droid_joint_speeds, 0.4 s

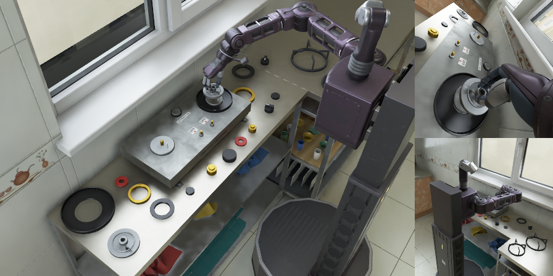R joints 94 23 -104 84 103 -42 -13, 541 44 129, 0 0 -100, 36 93 0, 14, tips 12 25 104, 19 51 105, 5 52 105, -8 36 47, -18 35 43. Torso joints 618. Base. Camera -221 1053 1232, 42 -53 -74, -79 -62 0

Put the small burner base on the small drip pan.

[-0.05, 0.02, 0.07, 0.00, 0.08, -0.06, -0.22, 0.99, 0.000, 0.000, 0.000, 0.000, 0.000, 0.000, 0.000, 0.000, 0.000, 0.000, 0.000, 0.000, 0.000, 0.000, 0.000, 0.000, 0.000, 0.000, 0.000]
